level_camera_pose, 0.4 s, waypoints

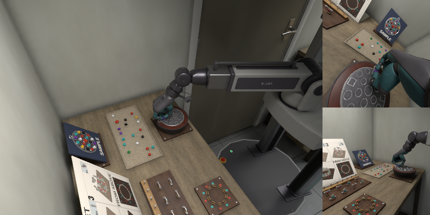R 7 760 711, 7 100 3, -93 8 -36, 0, tips 18 36 105, 19 57 104, 7 33 75, -8 29 69, -17 31 61. Base. Camera 828, 0 69 72, 100 0 0
R502690428507600503407508464000t500500500i500500500m500500500r500500500l500500500 B500500500

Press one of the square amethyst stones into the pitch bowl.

R502691428507600503407508464000t500502498i501496498r500500498l501500501
